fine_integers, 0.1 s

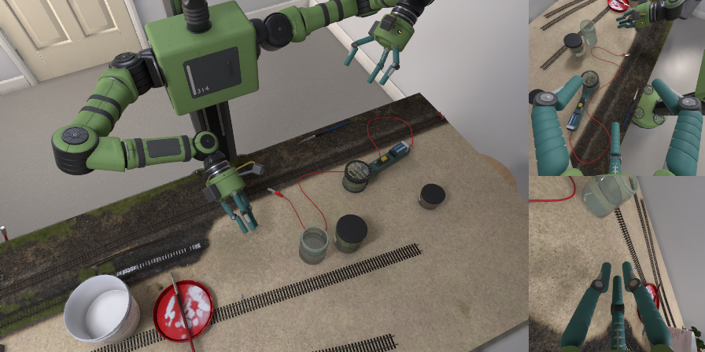R 548 -69 65, 85 16 -50, 50 9 86, 21. L 383 320 259, 30 -70 -65, -62 -66 43, 102. Camera 941 -165 875, -53 19 -83, 39 92 -4
54753,-6946,6465,14571,17557,10076,2051,38288,32022,25946,22842,-6739,7032,10200

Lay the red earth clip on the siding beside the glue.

50419,-2355,7965,14136,18805,10144,2054,38240,31997,25961,22834,-6741,7035,10199
